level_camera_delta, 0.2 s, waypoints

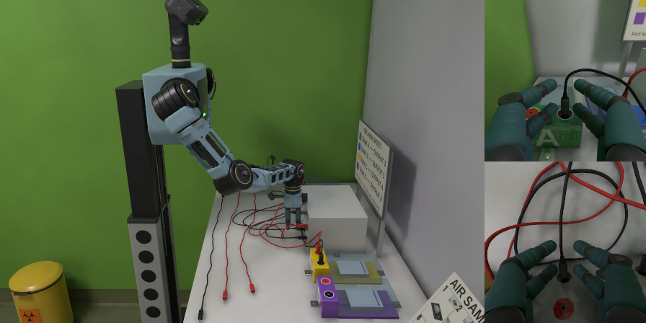R 173 704 1238, 3 100 0, 12 0 99, 20, tips 19 -19 132, 19 18 131, -19 19 131, -19 -18 132. L 235 661 1624, 100 4 -4, -4 1 -100, 21, tips 19 19 131, 19 -18 131, -19 -18 131, -19 18 132. Base. Camera 763, -1 34 94, 100 2 0

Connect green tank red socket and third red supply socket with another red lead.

R486466494500505500501t500500500i500500500m500499500r500500500 L468496501509506503501t500500500i500500500m500500500r500499500 B500500500
